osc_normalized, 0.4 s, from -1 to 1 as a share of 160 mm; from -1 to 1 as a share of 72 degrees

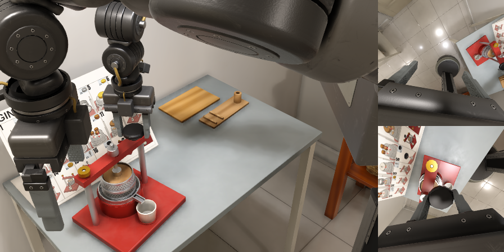R 534 -150 261, 0 0 -100, -99 12 0, 54. L 547 283 518, 0 0 -100, 0 -100 0, 110. Base. Camera 375 672 909, 2 -79 -61, -100 -1 -2

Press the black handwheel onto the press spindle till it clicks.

[0.268, 0.038, 0.138, 0.000, 0.000, 0.000, 0.22, 0.000, 0.000, 0.000, 0.000, 0.000, 0.000, -1.00, 0.000, 0.000, 0.000]
